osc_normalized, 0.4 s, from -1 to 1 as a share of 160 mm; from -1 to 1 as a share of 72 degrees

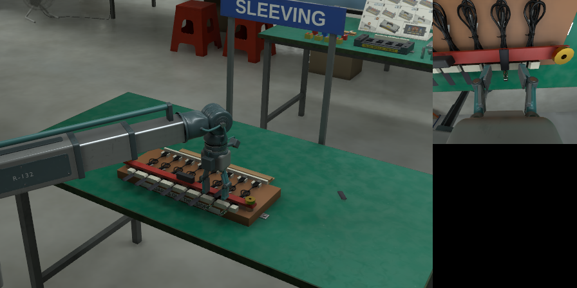R 741 18 70, 0 0 -100, 53 -85 0, 53. Base. Camera 186 -1218 903, 37 81 -45, 91 -41 1

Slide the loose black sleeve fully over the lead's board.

[-0.003, 0.002, -0.006, 0.002, 0.000, 0.004, -0.10, 0.000, 0.000, 0.000]
